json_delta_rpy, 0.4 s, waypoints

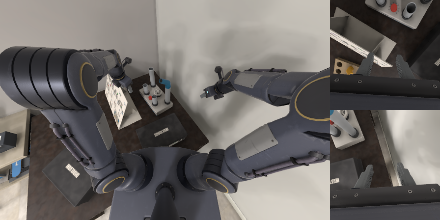R 451 -247 337, 40 13 -91, 30 -95 0, 53. L 489 227 351, 19 1 -98, -57 -81 -12, 49. Base. Head 0 59. Camera 40 0 847, 52 0 -86, 0 -100 0

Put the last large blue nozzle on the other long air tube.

{"right": {"position": {"x": 0.0, "y": 0.2, "z": 0.0}, "rotation": {"roll": -0.1, "pitch": 0.0, "yaw": 0.0}}, "left": {"position": {"x": -55.2, "y": 138.0, "z": -45.4}, "rotation": {"roll": 8.9, "pitch": -1.0, "yaw": 12.0}}, "base": {"forward": 0.2, "left": 0.0, "turn_left": 0.0}}
